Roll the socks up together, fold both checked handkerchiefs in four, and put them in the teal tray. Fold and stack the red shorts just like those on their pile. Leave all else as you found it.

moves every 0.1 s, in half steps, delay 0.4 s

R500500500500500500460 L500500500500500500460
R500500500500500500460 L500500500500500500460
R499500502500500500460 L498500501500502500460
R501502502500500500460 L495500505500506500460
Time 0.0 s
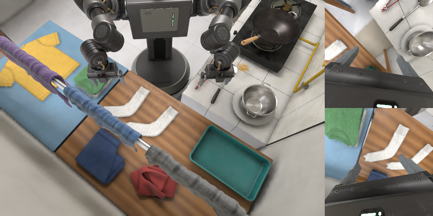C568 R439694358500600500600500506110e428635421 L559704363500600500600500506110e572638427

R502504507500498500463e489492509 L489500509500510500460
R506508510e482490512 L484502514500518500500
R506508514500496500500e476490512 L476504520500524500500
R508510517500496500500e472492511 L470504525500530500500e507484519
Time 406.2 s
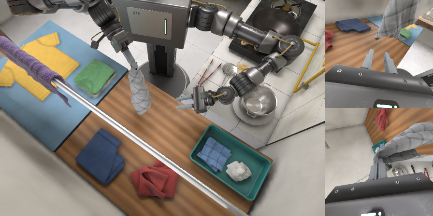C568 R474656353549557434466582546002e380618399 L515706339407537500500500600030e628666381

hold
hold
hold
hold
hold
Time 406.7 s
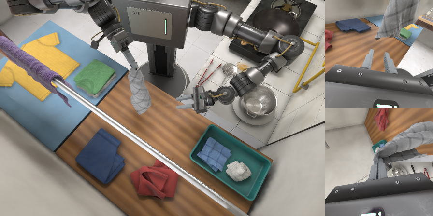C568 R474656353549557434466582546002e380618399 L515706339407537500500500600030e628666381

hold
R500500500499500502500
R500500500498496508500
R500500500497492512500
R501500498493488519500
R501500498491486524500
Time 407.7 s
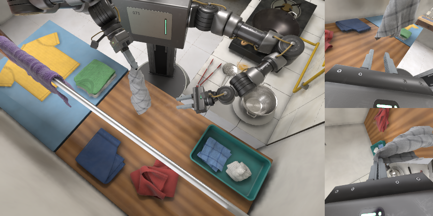C568 R474656353547560435456580541002e381616399 L515706339407537500500500600030e628666381

R501500498487478532500
R501502498489480532500e520478510
R501500498489480532500e522468519
R501498498489480532500e522462525
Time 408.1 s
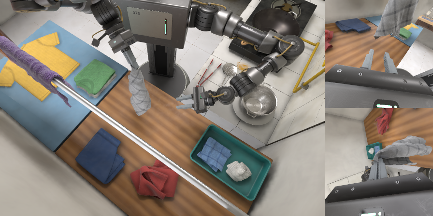C568 R474656353542564436436571529002e385614399 L515706339407537500500500600030e628666381

R501498498487480532500
R499500498487480532500
R499500498489480532500
R499500498489480532500
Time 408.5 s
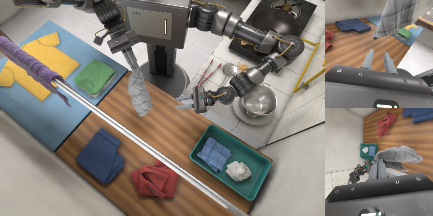C568 R474656352537568437419557513002e389608402 L515706339407537500500500600030e628666381

R501500498489480532500
R501500498487480532500e526480511
R501498496487480532500e527472522
R499498496489480532500e527468530
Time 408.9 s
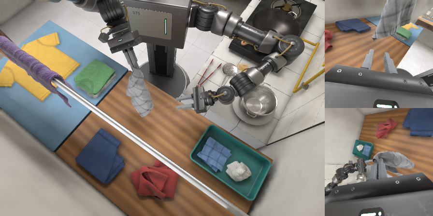C568 R474656352531570436408538497002e393604404 L515706339407537500500500600030e628666381

R499498498491478533500
R501498498491478531500
R501500498494476529500
R501500498498476530500
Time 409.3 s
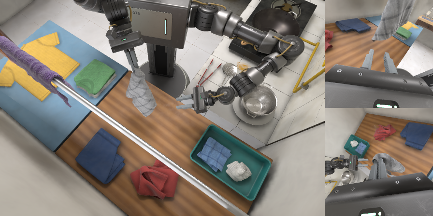C568 R474656351525571434403519484002e397601405 L515706339407537500500500600030e628666381

R501500498500476531500
R501500498500476531500
R501500498502474530500
R499500498502474530500
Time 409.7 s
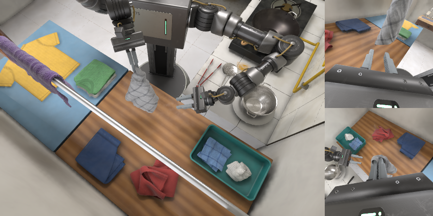C568 R474656350520572434406495467002e402597409 L515706339407537500500500600030e628666381

R499500498501474532500
R498500499501474532500e526486511
R500500500502476530500
R501500498502476530500
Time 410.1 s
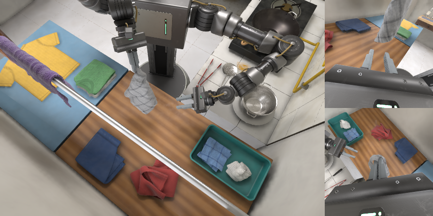C568 R475656350515576437416477451002e406596409 L515706339407537500500500600030e628666381

R501500498500474529500
R499500498500474531500 L500500500
R499500498501474532500
R499498498501476532500
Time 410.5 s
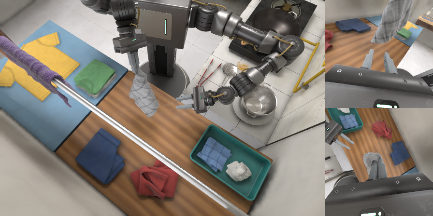C568 R474656350510580440432462438002e411594411 L515706339407537500500500600030e628666381

R499498498502476530500
R499498498502474530500
R499500498503476528500
R499498498501478525500
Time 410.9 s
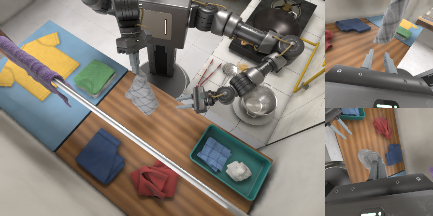C568 R474656349503582442453450427002e416592412 L515706339407537500500500600030e628666381

R501498498500482521500
R501498498499486516500
R498500499499492510500
R498500499
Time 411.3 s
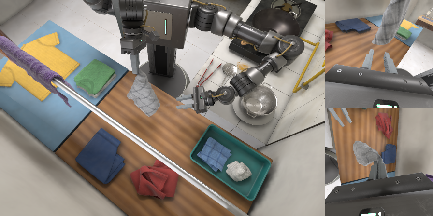C568 R474656348496582443476444420002e422591414 L515706339407537500500500600030e628666381

hold
hold
hold
hold
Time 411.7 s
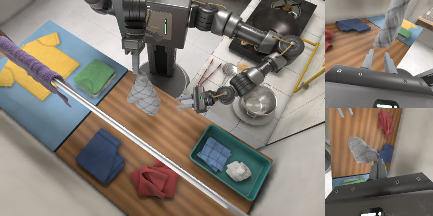C568 R474656348493582443488443419002e424591414 L515706339407537500500500600030e628666381

hold
hold
hold
hold
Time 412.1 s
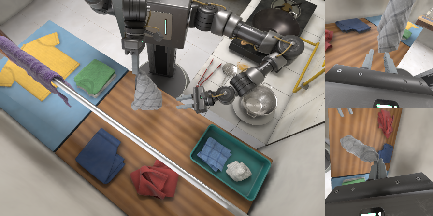C568 R474656348493582443488442419002e424591414 L515706339407537500500500600030e628666381

hold
hold
hold
hold
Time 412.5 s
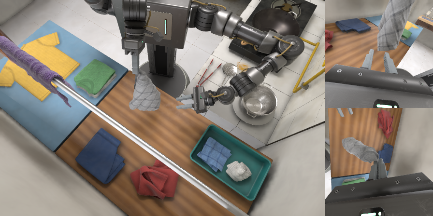C568 R474656348493582443488442419002e424591414 L515706339407537500500500600030e628666381

hold
hold
hold
hold
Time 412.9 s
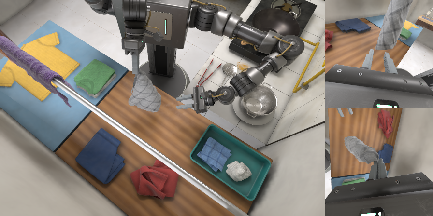C568 R474656348493582443488442419002e424591414 L515706339407537500500500600030e628666381

hold
hold
R500500500499498502500
R500500500499496502500 L498500499500502500500
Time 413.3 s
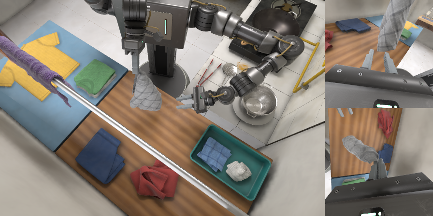C568 R474656348493582443488442419002e424591414 L515706339407537500500500600030e628666381

R502500501500492500500 L497500497
R502500501500488500500 L495498495499504502500
R500500500500480500500 L493498490499506502500
R502500501500474500500 L491498487501510502500
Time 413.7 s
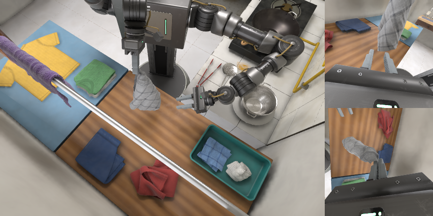C568 R474656348493582443489442419002e424591414 L515706339407537500500500600030e628666381

R502500501502470501500 L489500487502510501500
R502500501502468501500 L490500485500510500500
R502498501500466500500 L490500485499512502500
R504498501500464500500 L490498483499512502500
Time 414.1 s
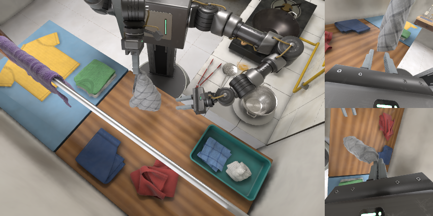C568 R475656348499582442498442418002e419591414 L514706337407536503503500600030e626666378

R504500501500464500500e455510496 L488498484501512502500
R504500501500466500500 L488498484499510502500
R504500501500466500500 L488498484499510502500
R503500503501466498500 L490498483499510502500
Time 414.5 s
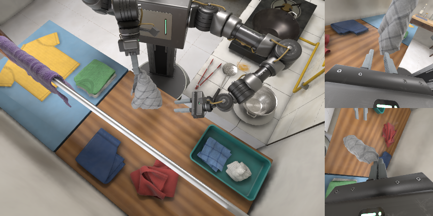C568 R475656348511582444516443420002e410593413 L512706334407535510511500599030e622665373

R503500503500464500500 L488498482502512501500
R501500502500464500500 L488500482502512501500
R503500503500466500500 L488498484499512502500
R503498503500466500500 L490498485499512502500
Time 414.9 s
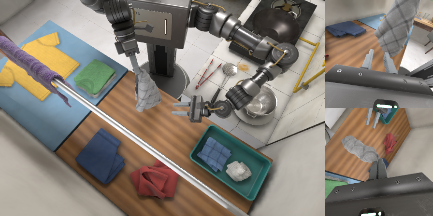C568 R476656348523582448534443425002e402595411 L510705331408534517518500598030e618665368

R503498503500466500500 L490498485499510502500
R501500502500466500500 L490498485502510501500
R501500504500466500500 L490500485501510502500
R501500504500466500500 L490498483499512502500
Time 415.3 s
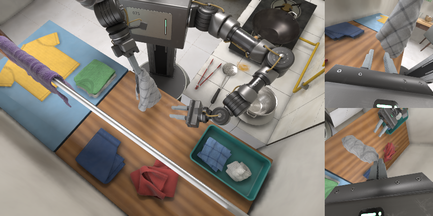C568 R477656349535582454550442435002e396599409 L508705328409533525526500597030e612665363

R503500505500466500500 L490500483499512502500
R503500505500466500500 L490498483500512500500
R501500502500468500500 L489500487502510501500
R501500502500470500500 L491498487499510502500
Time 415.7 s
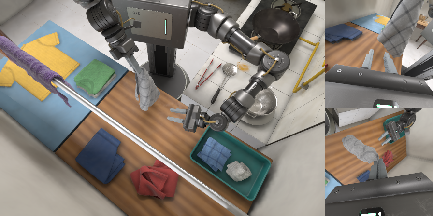C568 R477656349545582464564443449002e391602408 L506705325411532531533499594030e607665359

R501500504500476500500 L493498490499508502500
R501500504500482500500 L494498490
R499500502500488500500 L497500495500502500500
L499500498500502500500
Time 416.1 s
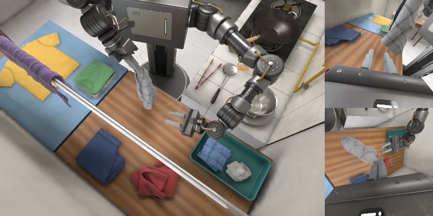C568 R477656350551582473573443462002e389604406 L504705322413531538539499592030e602664356

hold
hold
hold
hold
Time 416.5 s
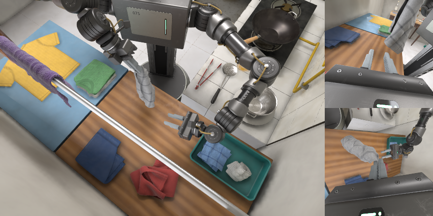C568 R477656351554582481577443473002e388606405 L503705320414531541543500590030e598665353

hold
hold
hold
hold
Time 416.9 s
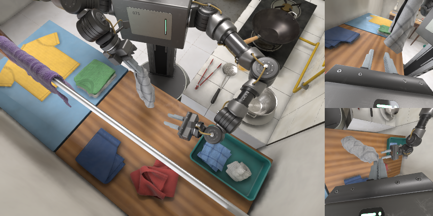C568 R477656350554582481577443473002e388606405 L503705320414531542544500590030e598665353

hold
L499498502500500500490
L497498503502502501500
L488494507501504502500
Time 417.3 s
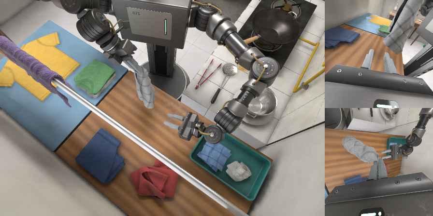C568 R477656350554582481577443473002e388606405 L503705320414531542544500590030e598665353

L480492513503508505500
L469488520503512505500
L460484524504516507500
L453480528506520508500
L450480531506520510500
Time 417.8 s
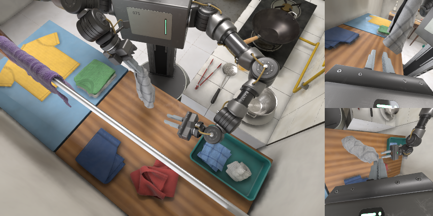C568 R478656350554582481577443473002e388606405 L502704321415529543545500589020e597665353

L449482533506520510500
L451484534506518508500
L453488533505514505500
L458494532503508505500
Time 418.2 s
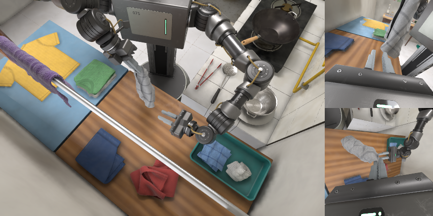C568 R477656350554582481577443473002e388606405 L494701326419524554555499583020e590667349

L465500528501504502500
L477502523
L486502513
L492502506
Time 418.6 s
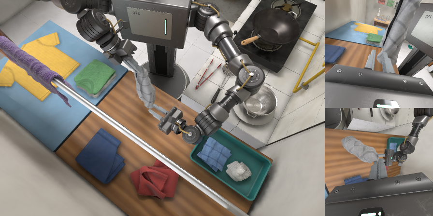C568 R477656350554582481577443473002e388606405 L484698332424518563564499577020e583670346

hold
L499500502
hold
hold
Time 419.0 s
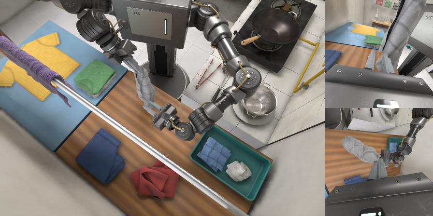C568 R477656350554582481577443473002e388606405 L480698336425517564565500576020e582670346

hold
L500500500500500500508
hold
hold
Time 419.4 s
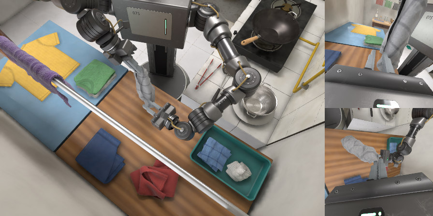C568 R477656350554582481577443473002e388606405 L480698336425517564565500576020e582670346

hold
hold
hold
L499500502
L500500506
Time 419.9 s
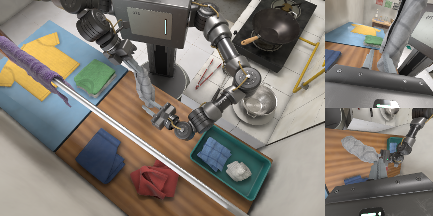C568 R477656350554582481577443473002e388606405 L480698336425517564565500576028e582670346

L500502508499502502500
L497502512
L494502513
L494502513
L493502510
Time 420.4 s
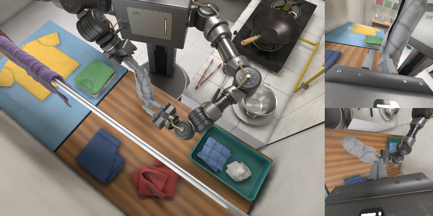C568 R477656350554582481577443473002e388606405 L480699337425517564565500576028e582670346

L493502509
L494500507
hold
hold
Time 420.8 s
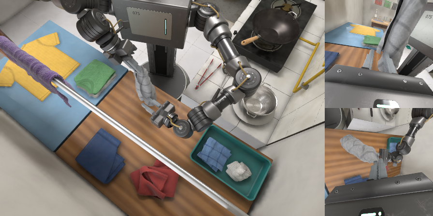C568 R477656350554582481577443473002e388606405 L479699339425517564565500576028e582671346

hold
hold
hold
hold
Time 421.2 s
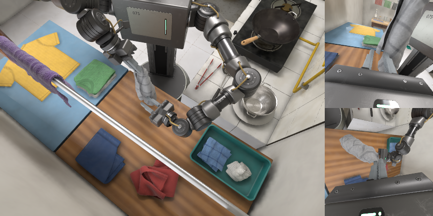C568 R477656350554582481577443473002e388606405 L478699340425517564565500576028e582671346

hold
L498500501
hold
L495502505
L491502508
L484502512
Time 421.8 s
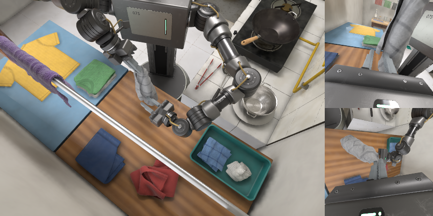C568 R477656350554582481577443473002e388606405 L478699340425517564565500576028e582671346

L480502513
L479504515
L479504515499500498500
L484502514
